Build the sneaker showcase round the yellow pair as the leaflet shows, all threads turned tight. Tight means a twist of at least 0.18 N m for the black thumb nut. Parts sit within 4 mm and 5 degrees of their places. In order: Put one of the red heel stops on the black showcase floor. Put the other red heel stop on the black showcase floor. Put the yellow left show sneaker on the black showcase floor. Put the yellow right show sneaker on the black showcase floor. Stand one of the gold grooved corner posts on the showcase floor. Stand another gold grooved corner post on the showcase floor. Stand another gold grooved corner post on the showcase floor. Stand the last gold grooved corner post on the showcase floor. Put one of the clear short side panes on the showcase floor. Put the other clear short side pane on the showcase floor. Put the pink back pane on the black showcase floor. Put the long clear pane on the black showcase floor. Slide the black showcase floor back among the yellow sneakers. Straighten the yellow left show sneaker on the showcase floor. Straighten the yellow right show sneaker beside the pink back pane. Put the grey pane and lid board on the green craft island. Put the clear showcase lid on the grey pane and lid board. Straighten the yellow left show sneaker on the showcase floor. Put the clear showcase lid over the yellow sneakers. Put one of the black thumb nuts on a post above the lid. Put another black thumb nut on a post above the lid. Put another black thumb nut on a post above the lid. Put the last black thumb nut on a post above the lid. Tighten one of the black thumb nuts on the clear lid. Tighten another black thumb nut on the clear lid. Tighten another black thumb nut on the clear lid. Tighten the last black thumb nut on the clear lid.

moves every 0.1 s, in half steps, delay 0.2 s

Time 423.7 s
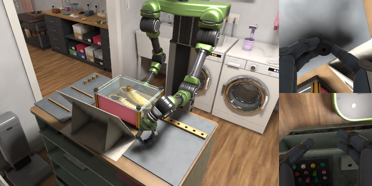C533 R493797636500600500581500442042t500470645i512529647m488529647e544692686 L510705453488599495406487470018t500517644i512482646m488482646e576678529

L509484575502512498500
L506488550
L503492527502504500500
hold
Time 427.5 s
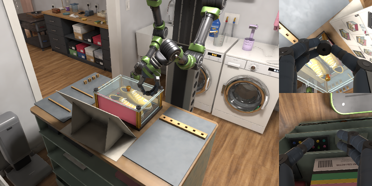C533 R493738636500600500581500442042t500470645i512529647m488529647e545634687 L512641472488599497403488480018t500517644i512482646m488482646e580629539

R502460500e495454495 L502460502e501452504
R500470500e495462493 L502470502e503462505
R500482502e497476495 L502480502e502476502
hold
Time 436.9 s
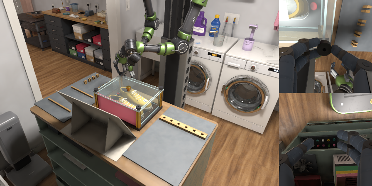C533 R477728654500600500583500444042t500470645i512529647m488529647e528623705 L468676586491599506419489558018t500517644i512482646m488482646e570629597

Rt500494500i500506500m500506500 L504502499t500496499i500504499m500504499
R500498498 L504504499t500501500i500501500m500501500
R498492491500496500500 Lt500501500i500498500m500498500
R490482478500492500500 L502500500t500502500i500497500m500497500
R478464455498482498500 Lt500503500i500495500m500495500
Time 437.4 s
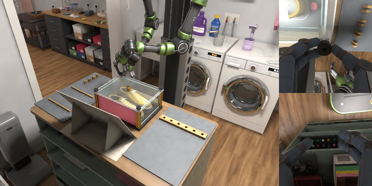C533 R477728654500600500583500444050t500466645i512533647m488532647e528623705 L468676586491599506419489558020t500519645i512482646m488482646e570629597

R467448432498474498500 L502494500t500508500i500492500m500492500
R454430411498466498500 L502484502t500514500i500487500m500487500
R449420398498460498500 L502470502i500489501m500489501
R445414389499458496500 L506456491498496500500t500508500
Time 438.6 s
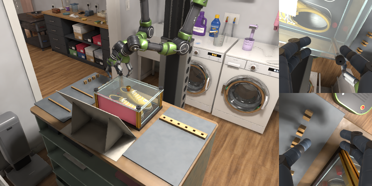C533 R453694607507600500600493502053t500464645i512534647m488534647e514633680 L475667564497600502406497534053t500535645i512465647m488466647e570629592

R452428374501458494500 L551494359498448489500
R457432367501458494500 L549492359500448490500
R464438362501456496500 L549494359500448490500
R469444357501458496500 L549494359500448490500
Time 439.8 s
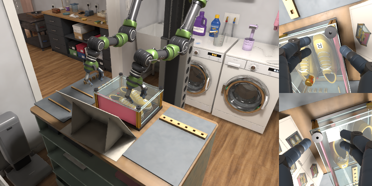C533 R433665536511598513568483572053t500464645i512534647m488534647e480616618 L499666490512599510420516443053t500535645i512465647m488466647e561615562

hold
hold
hold
hold
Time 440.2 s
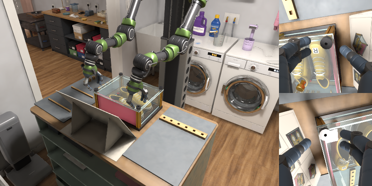C533 R432670533511598514562482576053t500464645i512534647m488534647e478614616 L500670487514598511424518437053t500535645i512465647m488466647e561614560

hold
hold
L501498504
R501496504 L501498506
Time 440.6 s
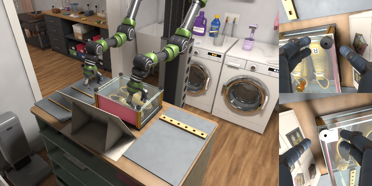C533 R432670533511598513562483576053t500464645i512534647m488534647e478614616 L500670487514598511424517437053t500535645i512465647m488466647e560614560

hold
hold
hold
R502512502t500504500i500496500m500496500 L500510500t500496500i500504500m500504500
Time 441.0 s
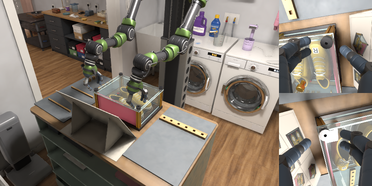C533 R432670533511598513562483576053t500464645i512534647m488534647e478614616 L500670488514598511424517437053t500535645i512465647m488466647e561614560

R503526505t500512500i500488500m500488500 L500524500t500488500i500512500m500512500
R503538505t500512500i500488500m500488500 L502534502i500512500m500512500
R504536503t500512500i500487500m500488500 L502534502t500488500i500512500m500512500
R502524502t500503500i500499500m500499500 L502524502t500499500i500501500m500501500
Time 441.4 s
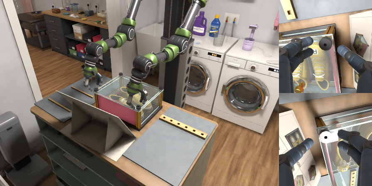C533 R432673533511598513562483576039t500471645i512528647m488528647e478614616 L499673487514598511424517437039t500528645i512472647m488472647e560614560

R502510502t500504499i500496499m500497499 Lt500496499i500504499m500504499
Rt500503500i500496500m500496500 Lt500496500i500505500m500505500
Rt500504500i500495500 Li500505500m500505500
Rt500504500i500496500m500496500 Lt500497501i500504500m500499500
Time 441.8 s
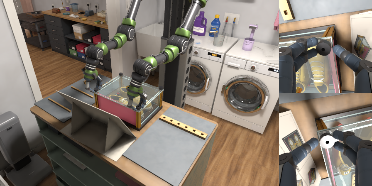C533 R432677533511598513562483576025t500479645i512521647m488521646e478614616 L499677487514598511424517437026t500522645i512479646m488479646e560614560

Rt500502499i500498499m500499499 Lt500499499i500501499m500502499
Rt500506498i500495498m500496498 Lt500495498i500504498m500506498
R500498502500504500500t500509496i500493497m500493497 L502498502500504500500t500494497i500505498m500508498
R500498502500522500500 L500498502500522500500m500507498
R499498504500546500500t500509497i500492498m500492498 L499498504500546500500i500505499
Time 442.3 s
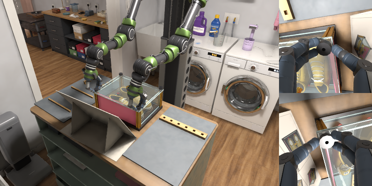C533 R432677533511598513562483576021t500481645i512518647m488519646e478614616 L500677487514598511424517437021t500519645i512482646m488480647e560614560

R501498504500578500500 L501498506500578500500
R501498506500604500500 L501498506500604500500
R501498506500620500500 L500498508502620500500
R500498508500626502500 L501498506502626502500
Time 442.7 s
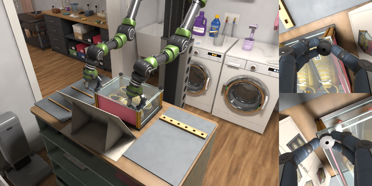C533 R432677534514598510579482559019t500482644i512517646m488519646e479614615 L499677488516598507411518458020t500518644i512482646m488481646e560613559

R500498508500628502500 L501498506502626502500
R500498508502628500500 L503498507500626502500
R503496507502626500500 L503496507500626500500
R503498507502626500500 L505498507500628500500t500493498i500505498
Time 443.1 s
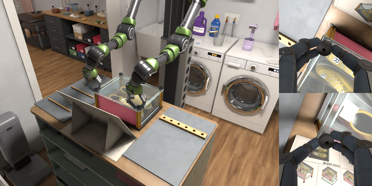C533 R432677534518598497598482489019t500482644i512517646m488518646e478611612 L500677488517598495406518530020t500518644i512483646m488481646e559610555

R505498507500626500500 L505498507502628500500t500494499i500504499
R505496507500626500500 L505496505502628500500t500493498i500505498m500507498
R505496505500626500500 L505496505502626500500t500492498i500506498
R505496503502626500500 L505496503500626500500t500491497i500507498m500508498
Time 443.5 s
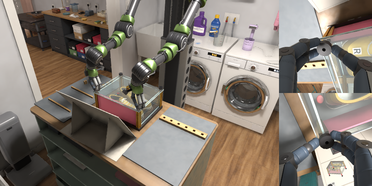C533 R433677535511598486561482423019t500482644i512517647m488518646e476605606 L500677489508598484454518587020t500518644i512483646m488481646e556605551

R505496503500628500500 L507496504500626500500
R507496504500628500500 L508498502500626500500
R507496504500626500500 L506496499500626500500
R506496501500626498500 L506496499500626498500t500492497i500505498m500507498
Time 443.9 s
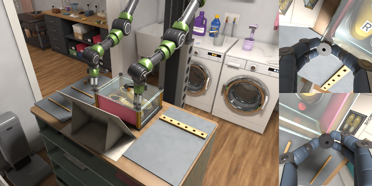C533 R433677535498598482490482402019t500482645i512517647m488518646e472600603 L500677489494598483529518594019t500518645i512483646m488482646e552600548

R504496501500626498500 L506498499500628498500t500491497i500506498m500508498
R504496499500628500500 L504498499500628500500t500493498i500505499m500507498
R504498499500628500500 L504498499500628500500t500495498i500504498m500505498
R504496499500628500500 L502496498498626500500t500494498m500506498
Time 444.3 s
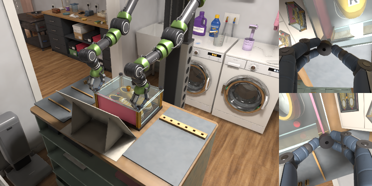C533 R434677534486598489424482438019t500482645i512517647m488518646e470599604 L501677488484598492587517547019t500518645i512483646m488482647e549599549

R502496498498626500500 L502498498498626500500m500505498
R502496498498626500500 L500496498498626500500t500494498i500504499
R500496498498626500500 L500496498500628500500
R500498498498628500500 L498498500500628500500m500506498
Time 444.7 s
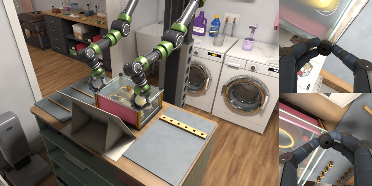C533 R434677534482598502402482510019t500482645i512517647m488518646e471604608 L501677488483598505594518472020t500518645i512483646m488482647e551604554

R500496500500628500500 L498498500500626500500
R500496500500626500500 L498498500498626502500
R498496500498626500500 L498496502498626502500
R498496500498624502500 L498496502498624502500
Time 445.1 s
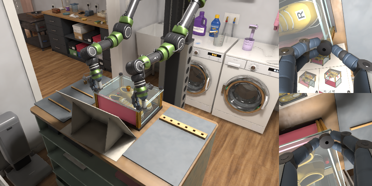C533 R433677533488598513430482570019t500482645i512517647m488518646e473610613 L501677487491598515555518419020t500519645i512483646m488482646e555609558

R498496502498610502500 L497496504500610500500
R498496502500588502500 L498496502500588500500
R500496502500554500500 L500496502500554502500
R502496500500526500500 L502496502500526502500
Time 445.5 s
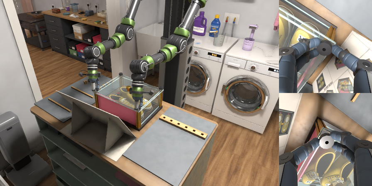C533 R433677533501598518506482598019t500482645i512517647m488518646e477614616 L500677487505598517476518405020t500519645i512483646m488482646e558613560

hold
hold
hold
hold
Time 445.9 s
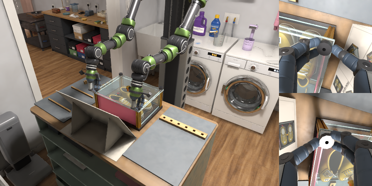C533 R433677533506598517530482594019t500482645i512517647m488518646e477614616 L500677487508598515453518413020t500518645i512483646m488482646e560614560

hold
hold
R503494505 L504496503
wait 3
R504492501500476500500t500507498i500495498m500494498 L504492503500476500500t500496499i500503499m500504499
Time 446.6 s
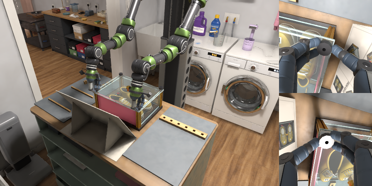C533 R433677533506598517530482594019t500482645i512517647m488518646e478614617 L500677487508598516453518413020t500518645i512483646m488482646e560614561

R506488501502450500500t500502499i500498499m500498499 L504488501502450498500t500499500i500501500m500501500
R506488501502414500500t500499500i500501500m500501500 L506488501502414498500t500501500i500499500m500499500
R508492502504388501500t500498500i500502500m500502500 L508492502502388498500t500502500i500498500m500498500
R507496504504372501500t500497500i500503500m500503500 L507496504502372500500t500503500i500496500m500497500
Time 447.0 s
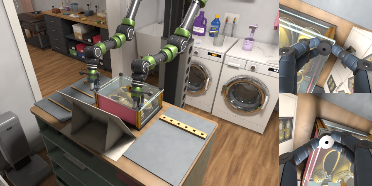C533 R433676533502598518512482598020t500481645i512517647m488519646e477614616 L500676487506598518470519406021t500519645i512482647m488481647e559614560

R507498504502366500500t500496500i500504500m500505500 L505498503502366500500t500504500i500495500m500496500
R505498505502364500500i500506499 L507500504502364500500
R505498505502364500500i500504500 L507498504502364500500i500497500m500498500
R505498507502364500500t500498500 L507498505502364500500t500502500
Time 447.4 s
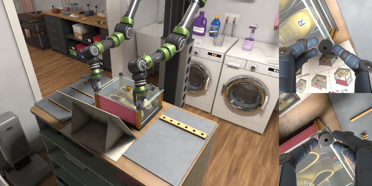C533 R434676534487598516440479577028t500477645i512521647m488522646e475611614 L501676488491598518544521413028t500523645i512478646m488478647e556611558

R505498507500364500500 L505496507502364500500m500499500
R504496509500364500500 L504496509500364500500i500499500
R502496509500366500500 L502496509500366500500
R500496508500366500500 L502498509500366500500
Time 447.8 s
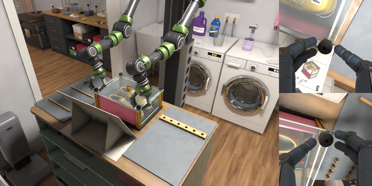C533 R434676534478598504404478517033t500475645i512525647m488524646e473607610 L501676488479598508591522465032t500525645i512476647m488476647e553607555

R500498508500364500500 L500498508500366500500
R498498508500364500500 L501498506500364500500
R499498506502364500500 L499496506500364500500
R497498505502364500500 L499498506500364500500
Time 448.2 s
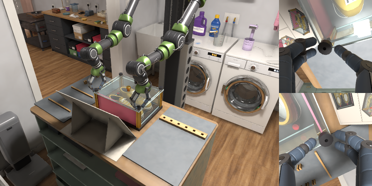C533 R434676535482597486423477441033t500474645i512525647m488524646e472605607 L501676489480597490587522544033t500525645i512476647m488476647e553604553

R497496504502364500500 L497498505502364500500
R495498503502364500500 L497498504502364500500
R497498504502364500500 L497496504502364500500
R498498502502364502500 L498498502502364500500
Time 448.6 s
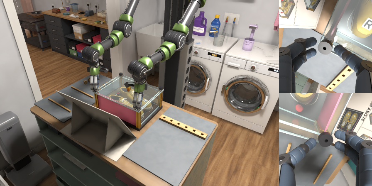C533 R433676535501597477502477403033t500474645i512525647m488524646e473604606 L500676489496597478516523596033t500525645i512476647m488476647e554604552

R498498500502364502500 L498498502502364502500
R498498500502364502500 L498498500502364502500
R498498498502364502500 L498498500502364502500
R500498498501364504500 L498498498501364504500
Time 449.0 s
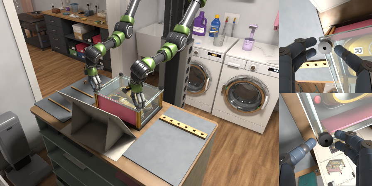C533 R433676535515598484567478429033t500474645i512525647m488524646e476607608 L500676489512598482448522582033t500525645i512476647m488476647e556606553

R502498498499366504500 L500498498501364504500
R503498496497366504500 L501498496499364504500
R502498498497368504500 L502498498499368504500
R502498498497384505500 L502498498497384504500
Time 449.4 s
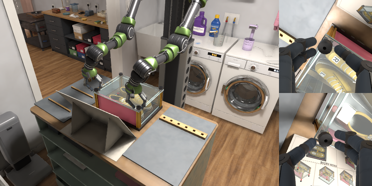C533 R433676534520598503597480513033t500474645i512525647m488524646e478610612 L500676488520598499402520505033t500525645i512476647m488476647e559610556

R502500500497406505500 L502500500497406504500
R502498500497442504500 L500498500497442504500
R500498502498472500500 L500498502498472502500
L502498502
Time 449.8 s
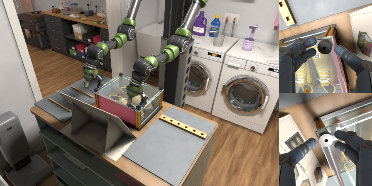C533 R433676533512598513568482571033t500474645i512525647m488524646e479614615 L500676487515598511420518443033t500525645i512476647m488476647e560613559

R502498502500498500500
hold
hold
hold
